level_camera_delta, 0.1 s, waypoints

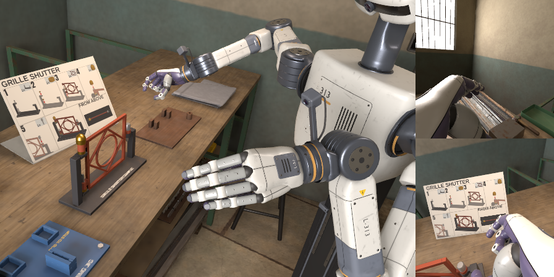R -129 544 1172, -55 70 -45, -62 1 79, 40, tips 15 10 115, 15 85 116, 7 44 74, -10 40 66, -22 39 60. L 51 341 458, -78 58 23, 54 42 73, 96, tips 15 12 123, 21 -106 124, 4 -106 125, -13 -107 122, -28 -104 102. Camera 811, 7 51 86, 99 -14 0

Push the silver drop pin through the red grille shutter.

done
